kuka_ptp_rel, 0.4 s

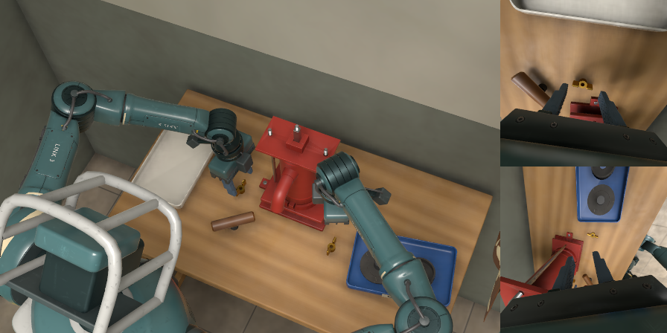R joints 96 40 -91 102 -89 83 118, 486 -138 198, 14 10 -99, -82 -55 -17, 34. L joints 89 31 -109 89 -87 66 150, 493 123 48, 0 -11 -99, 100 6 -1, 57. Torso joints 249. Base. Camera -92 -484 1532, 36 35 -86, 58 -81 -9

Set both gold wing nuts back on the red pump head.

R: PTP_REL {A1 -7.92, A2 -3.16, A3 -5.40, A4 -6.68, A5 -0.38, A6 -5.73, A7 18.29}
R: GRIP(56.9)
L: PTP_REL {A1 0.68, A2 -0.15, A3 -0.82, A4 0.06, A5 0.61, A6 -0.46, A7 -0.02}
SET_torso({t1 -0.9})
